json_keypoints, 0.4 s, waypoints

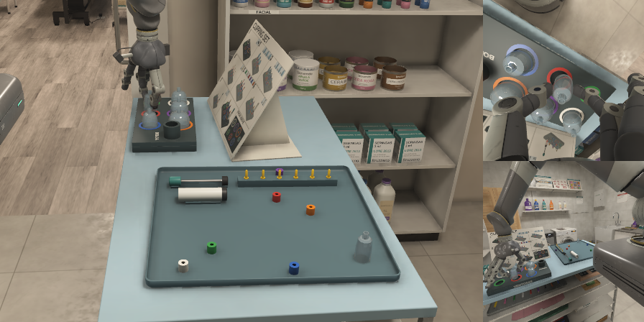R 416 478 77, -1 2 -100, -47 88 2, 31, tips 0 -29 175, 30 112 167, 0 25 177, -30 111 168. Base. Camera 546 -1118 703, 8 88 -46, 100 -7 3
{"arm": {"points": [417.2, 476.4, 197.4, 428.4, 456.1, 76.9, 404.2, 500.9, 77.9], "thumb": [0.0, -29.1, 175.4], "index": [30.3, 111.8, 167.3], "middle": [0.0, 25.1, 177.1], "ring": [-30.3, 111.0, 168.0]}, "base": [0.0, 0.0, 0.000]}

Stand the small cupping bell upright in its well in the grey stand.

{"arm": {"points": [417.9, 469.3, 196.0, 425.3, 455.3, 75.7, 408.3, 486.8, 76.3], "thumb": [0.0, -18.8, 172.5], "index": [30.3, 98.8, 174.7], "middle": [0.0, 9.4, 172.1], "ring": [-30.3, 100.9, 174.0]}, "base": [0.4, 0.0, 0.001]}
